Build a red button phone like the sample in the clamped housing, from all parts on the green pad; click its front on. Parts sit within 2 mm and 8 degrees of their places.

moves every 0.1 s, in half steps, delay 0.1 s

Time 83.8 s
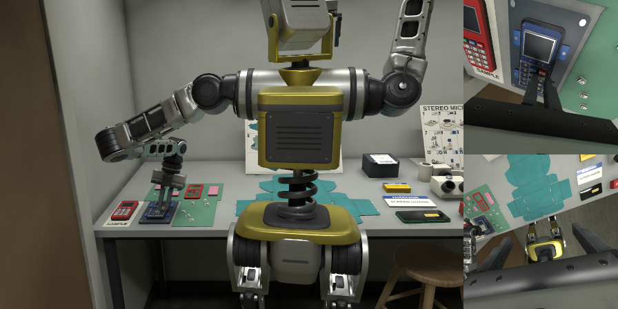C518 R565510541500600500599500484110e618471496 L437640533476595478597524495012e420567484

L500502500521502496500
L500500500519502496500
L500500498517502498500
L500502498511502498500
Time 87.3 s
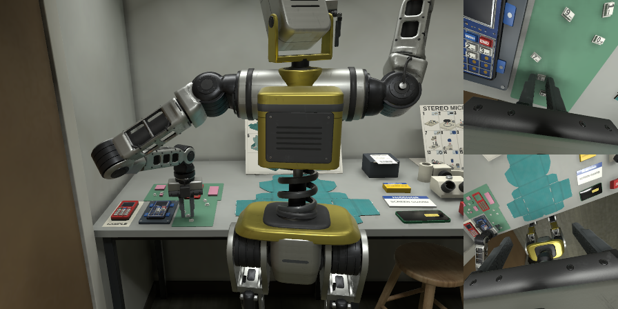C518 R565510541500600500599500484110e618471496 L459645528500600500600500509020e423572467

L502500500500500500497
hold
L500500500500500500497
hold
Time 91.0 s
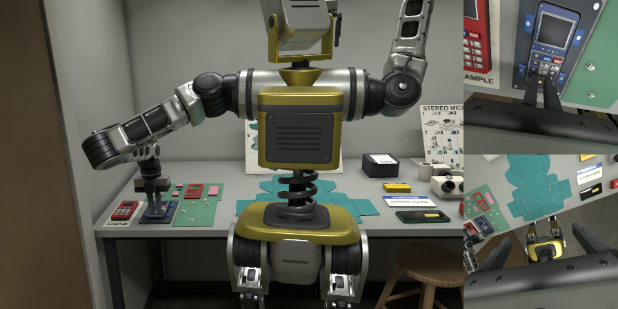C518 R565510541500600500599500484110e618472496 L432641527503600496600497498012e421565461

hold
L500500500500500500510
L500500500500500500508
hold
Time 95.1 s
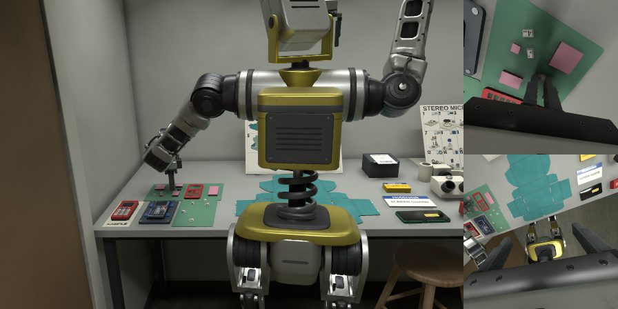C518 R565510541500600500599500484110e618472496 L436645586500600500480500598012e443586515

L500466490498514498500
L501454469495538495500
L498456444490562492500
L500474418486578489500
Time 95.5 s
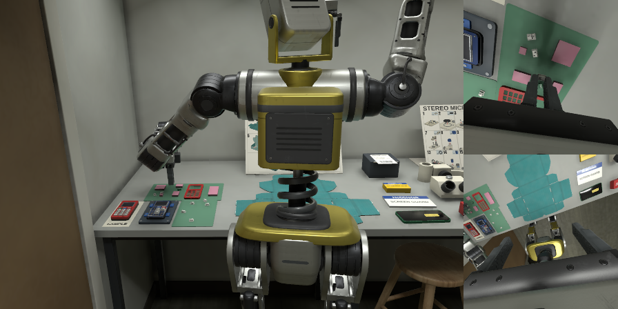C518 R565510542500600500599500484110e618472496 L436635580503600497506503600012e437583510

L502488400484586490500
L500494396483588492500
L500498396481588494500
L501502394480588498500
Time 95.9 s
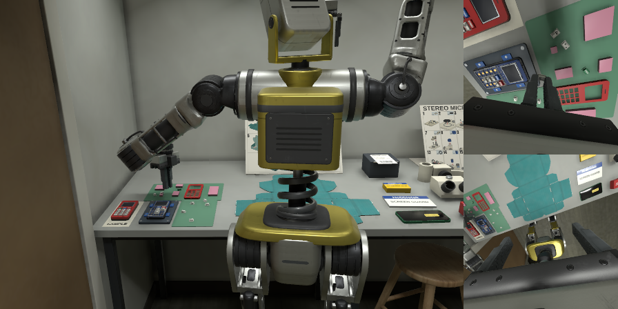C518 R565510541500600500599500484110e618472496 L436634558502598483566512575012e427577496

L501506394481590502500
L500508396481590504500e461440453
L499510410482582506500
L501510433486572507500
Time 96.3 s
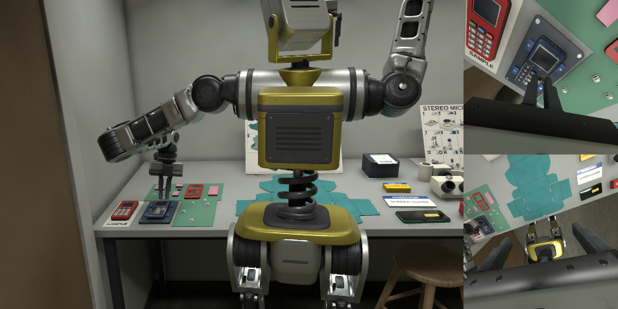C518 R565510541500600500599500484110e618472496 L437635539486596474595520524012e420569488

L501510457491550504500
L501512478496522501500
L500512492
hold
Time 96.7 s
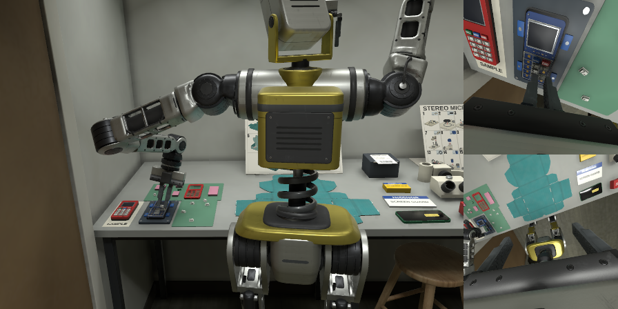C518 R565510541500600500599500484110e618472496 L437637531476594475597523494012e417562485

hold
L500500500
hold
L500504500500500502500
L498510498
L498512500
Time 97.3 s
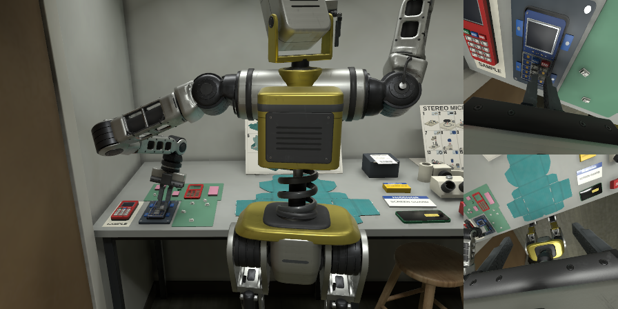C518 R565510542500600500599500484110e618472496 L437639530475594475597524494012e418563484

L500508500
L502504500
L502502502
L502502502504500499500
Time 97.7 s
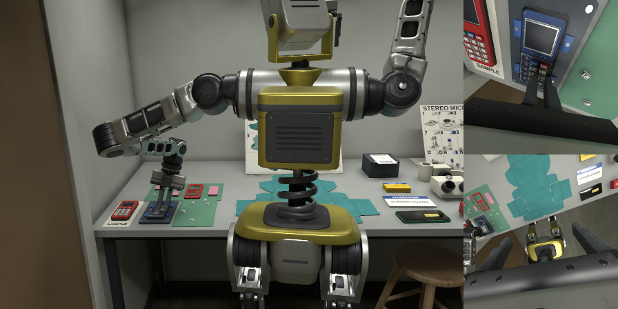C518 R565510541500600500599500484110e618472496 L437640530475594475597524494012e418564484

L500502500511500498500
L500502500517502498500
L500502500519502496500
L500502500521502496500
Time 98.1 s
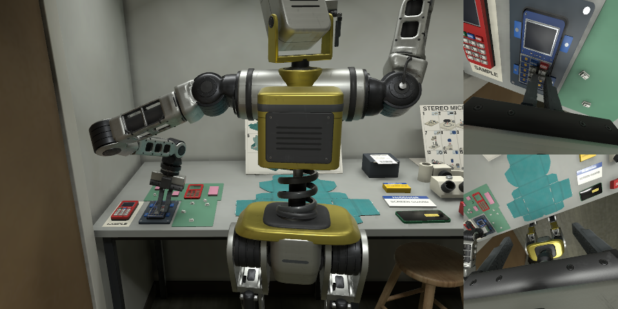C518 R565510541500600500599500484110e618472496 L437641530476596484597523496012e417562482

L500502500519502498500
L500500500515502499500
hold
L502500498
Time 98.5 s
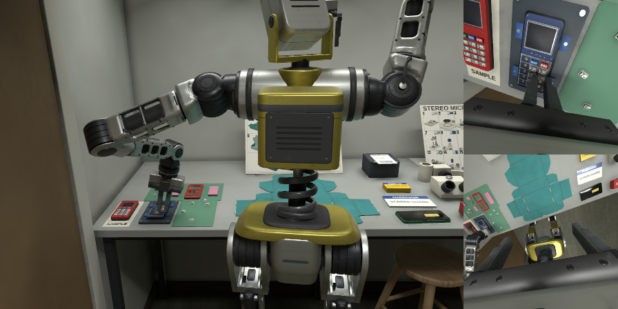C518 R565510541500600500599500484110e618472496 L437641530478597496597522497012e417560474

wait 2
L500500500
hold
L500500500500500500510
L500500500500500500508
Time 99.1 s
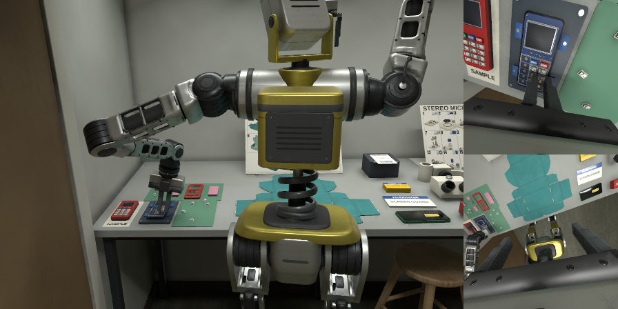C518 R565510541500600500599500484110e618472496 L437641530478597496597522497012e417560474

hold
hold
L500494500
L500482500
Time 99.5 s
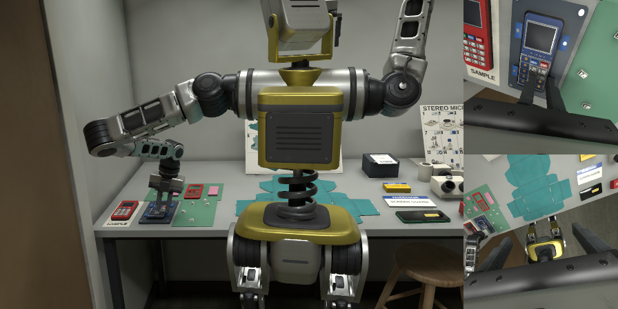C518 R565510541500600500599500484110e618472496 L437641530478597496597522497020e417560474

L507474504500500498500
L524476511501498494500
L546482522500498490500
L566488533501498488500
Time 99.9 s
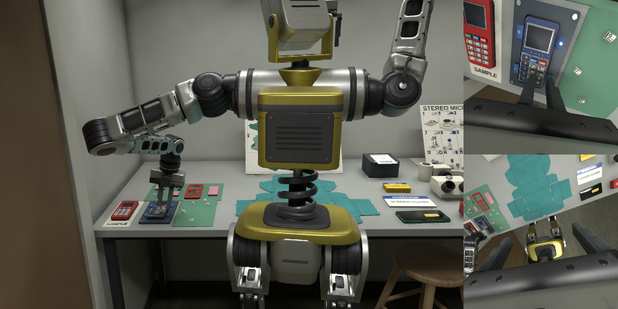C518 R565510541500600500599500484110e618472496 L441636532481598497598519498020e417559476

L579492540503498486500
L585496543503496486500
L585502543503496486500
L585506543503498486500
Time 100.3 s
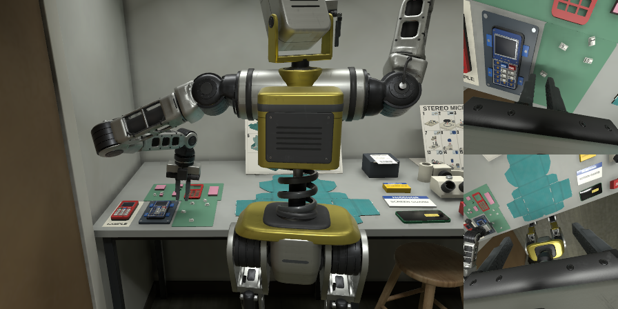C518 R565510541500600500599500484110e618472496 L456634540489599498599511500020e419565485

L574512537503498486500
L556522527503498488500
L535526516502498492500
L518522510
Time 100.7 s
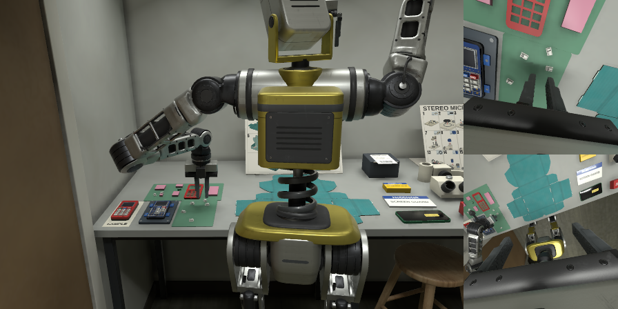C518 R565510542500600500599500484110e618472496 L471637547498600499600502502020e427579492

L507516504
hold
hold
hold
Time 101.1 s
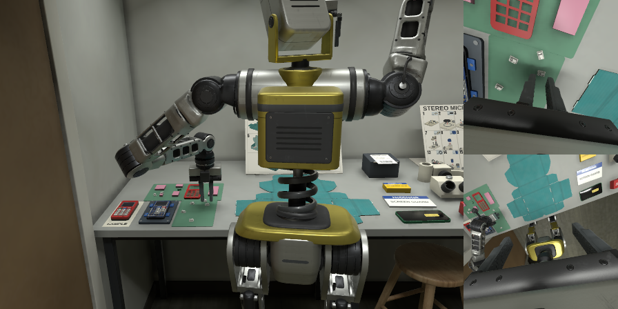C518 R565510542500600500599500484110e618472496 L474641549500600500600500502020e429581492

L500516500
L500528500
L500522500
hold
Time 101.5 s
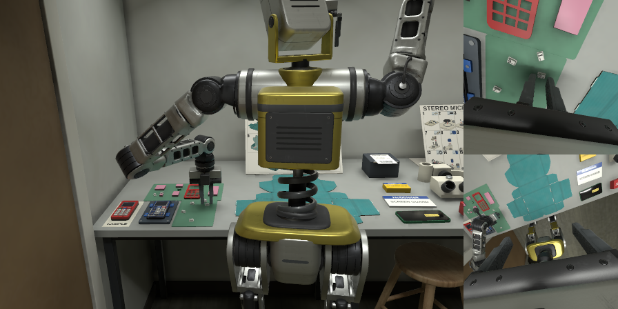C518 R565510541500600500599500484110e618472496 L474644548500600500600500502020e430582492

hold
hold
L500500500500502500497
hold
